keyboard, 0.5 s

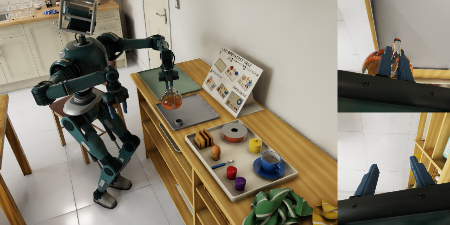R -287 769 1195, 1 100 0, 79 -1 61, 58. L -47 838 1500, 2 98 -21, 99 0 14, 10. Base. Camera 976, -3 55 84, 100 6 0

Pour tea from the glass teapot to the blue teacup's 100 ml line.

L> x10 B 22 -54 3.0
